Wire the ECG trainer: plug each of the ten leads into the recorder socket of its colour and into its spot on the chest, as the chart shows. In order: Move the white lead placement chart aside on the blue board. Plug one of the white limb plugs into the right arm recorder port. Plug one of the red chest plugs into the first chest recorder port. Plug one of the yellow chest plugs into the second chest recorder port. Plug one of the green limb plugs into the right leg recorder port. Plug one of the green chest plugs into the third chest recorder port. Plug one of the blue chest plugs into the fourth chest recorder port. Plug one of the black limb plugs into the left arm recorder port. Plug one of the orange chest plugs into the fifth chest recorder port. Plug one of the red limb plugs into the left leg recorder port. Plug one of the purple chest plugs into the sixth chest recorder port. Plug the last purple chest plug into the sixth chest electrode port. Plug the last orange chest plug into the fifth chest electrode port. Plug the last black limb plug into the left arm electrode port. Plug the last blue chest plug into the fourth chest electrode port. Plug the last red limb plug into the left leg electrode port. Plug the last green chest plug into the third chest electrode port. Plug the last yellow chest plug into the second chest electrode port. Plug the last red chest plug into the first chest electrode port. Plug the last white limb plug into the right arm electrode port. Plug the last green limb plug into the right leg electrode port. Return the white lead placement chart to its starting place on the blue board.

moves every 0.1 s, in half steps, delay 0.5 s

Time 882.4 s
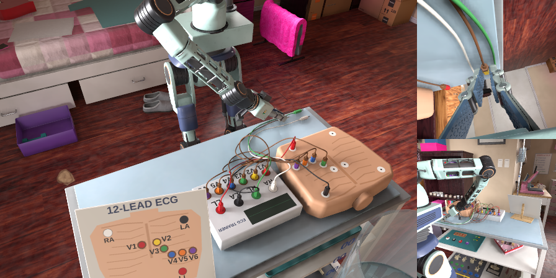C544 R569706497569564535455500589013e460599480

R518456455482486530500
R521462452480486529500
R521468452480486529500
R519470452480486529500
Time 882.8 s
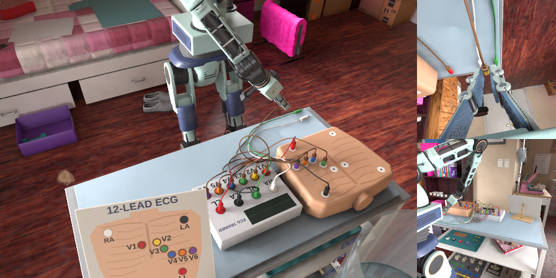C544 R569687492553579530447504585013e474568485

R520470450480484529500
R523472448480484529500
R523474448480486529500e572502518
R525474447478486529500
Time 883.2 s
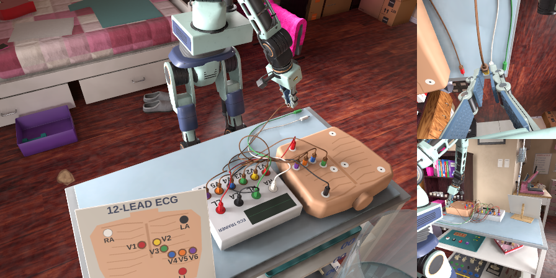C544 R573678482532592523437502578013e497548494

R526476445476486528500
R529482442477486526500
R530486438475486526500
R533490437473486525500
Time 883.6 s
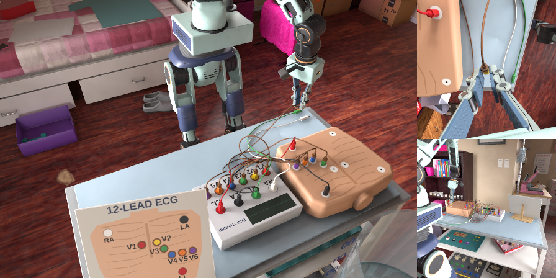C544 R577672472509599512428498570013e516543501

R535492436474486523500
R539498430471486520500
R542506427469486519500e564552503
R545514424467486517500
